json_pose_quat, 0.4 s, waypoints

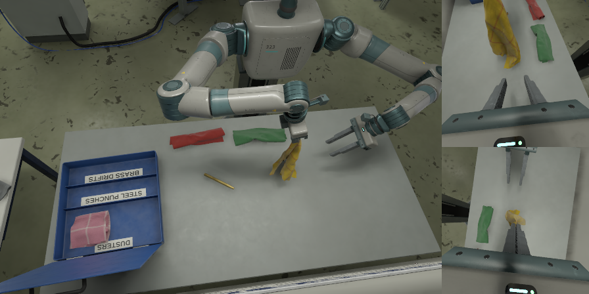R 516 -32 1213, 0 28 -96, 100 0 0, 2. L 488 182 1045, 0 -58 -82, -100 0 0, 49. Base. Camera 939 -376 2045, -45 8 -89, 12 99 4
{"right": {"position": [0.516, -0.032, 1.213], "rotation": [0.099, -0.700, -0.700, -0.097], "gripper": 0.002}, "left": {"position": [0.488, 0.182, 1.045], "rotation": [0.212, 0.672, -0.676, 0.215], "gripper": 0.049}, "base": [0.000, 0.000, 0.000]}

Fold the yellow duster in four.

{"right": {"position": [0.511, -0.030, 1.289], "rotation": [0.066, -0.703, -0.705, -0.067], "gripper": 0.000}, "left": {"position": [0.500, 0.168, 1.065], "rotation": [0.288, 0.644, -0.647, 0.290]}}
